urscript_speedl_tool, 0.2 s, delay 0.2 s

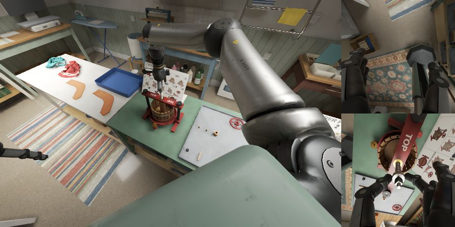R -64 480 566, 1 100 2, 4 -2 100, 25, tips 0 -21 145, 23 78 145, 0 21 147, -23 78 145. L -495 379 71, -16 98 -13, 77 21 60, 126, tips 0 76 145, 23 -74 147, 0 -74 147, -23 -74 147. Base. Head -24 52. Camera 1596, 0 80 60, 100 0 0

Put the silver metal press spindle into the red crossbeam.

speedl(in_tool([0.000, 0.007, -0.002, -0.02, 0.03, -2.21]), a=5) # right
rq_move(186) # right
set_thumb([0.000, -0.028, 0.000]) # right
set_index([0.000, 0.040, -0.020]) # right
set_middle([0.000, 0.032, 0.002]) # right
set_ring([0.000, 0.042, -0.021]) # right
speedl(in_tool([0.000, 0.000, 0.000, 0.00, 0.00, 0.00]), a=5) # left
rq_move(0) # left
set_thumb([0.000, 0.000, 0.000]) # left
set_index([0.000, 0.000, 0.000]) # left
set_middle([0.000, 0.000, 0.000]) # left
set_ring([0.000, 0.000, 0.000]) # left
set_base([0.000, 0.000, 0.00])
set_head([0.00, 0.00])
